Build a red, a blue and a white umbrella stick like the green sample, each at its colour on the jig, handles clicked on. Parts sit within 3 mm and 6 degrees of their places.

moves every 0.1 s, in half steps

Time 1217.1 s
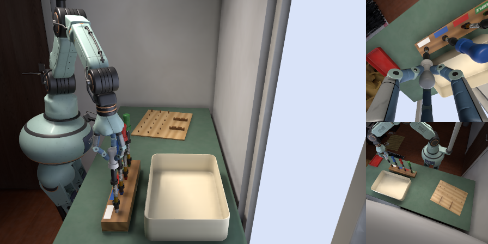C524 R448624452504600500585497553016t500485645i512508646m485509646e401530519

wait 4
Rt499521488i467487476
Rt499521488
Rt499521488
Rt499521488
Rt499520488
Rt499520488
Rt499520488
Rt499520488
Rt499520488
Rt499520488
Rt499520488
Rt499520489
Rt499520489
R497504499t499520489
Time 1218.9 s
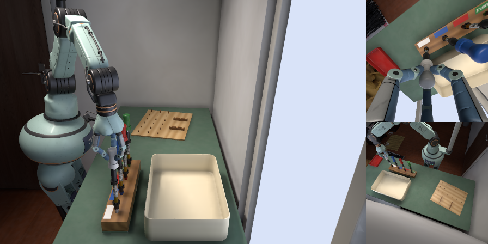C524 R448624452503600500585497553016t500485645i512508646m485509646e401530519

R497510499t499520489
R497510499t499520488
Rt499520488
Rt499520489
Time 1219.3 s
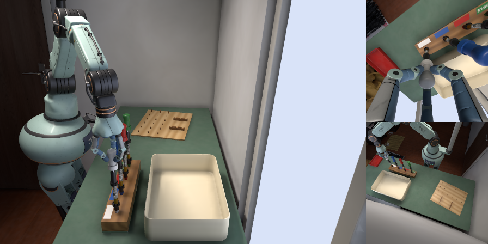C524 R447626452504600500585497553016t500485645i513508646m485509646e401530519

Rt499520489
Rt499520489i468487477
Rt499520489
Rt498520489
Rt498520489
Rt498520489
R500502500t499511495i482493490m520490488
Rt500500499i499500500m501500500
Rt500498500i502501500m498501500
Rt500496500i503502500m497502500
Rt500490501i510506500m493504500
Rt500488501i511506500m492505500
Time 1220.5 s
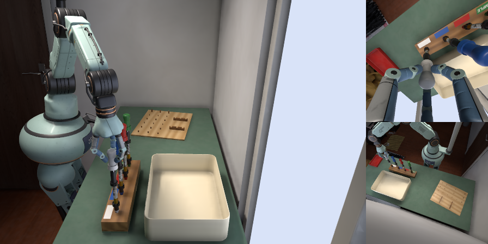C524 R447626452503600500585497553025t500480645i516510646m481511646e401530519

Rt500493501i508504500m494503500
Rm498501500
R500492500
R500478500
